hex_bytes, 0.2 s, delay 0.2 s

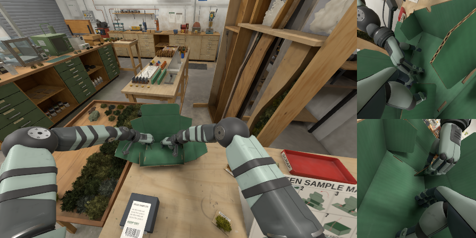R -65 651 420, 0 100 1, -87 -1 49, 69, tips 12 -2 104, 17 81 105, 4 78 104, -11 81 102. L -179 618 438, -1 95 31, -99 3 -14, 0, tips 14 -34 104, 17 -45 105, 3 -40 104, -10 -40 101. Base. Head 0 43. Camera 665, 0 68 73, 100 0 0

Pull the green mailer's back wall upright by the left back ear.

80080080080080080025080080080080080080080080080080080080083D80088D80B7EF815FFF800800800800800800800800800800800800800800800800800
